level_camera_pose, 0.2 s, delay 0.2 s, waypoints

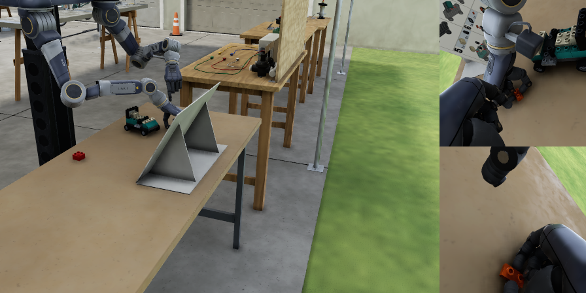R -176 689 1744, 0 100 0, 97 0 26, 6, tips 17 32 106, 18 62 107, 6 43 74, -10 41 66, -21 39 60. L -211 571 1873, 0 100 0, -16 0 99, 55, tips 15 1 125, 15 -94 126, 6 -44 74, -10 -40 66, -21 -39 60. Base. Camera 684, 1 40 92, 100 -4 0
R456672686500600500597500526006t500500500i500500500m500500500r500500500l500500500 L447643718500600500484500599055t500500500i500500500m500500500r500500500l500500500 B500500500

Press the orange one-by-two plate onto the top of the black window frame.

R456673686500600500597500526000t501505498i501493498m500500498r500500498l500500498 Lt501501500i500499500m500500499r500500499l501500500 B501499500
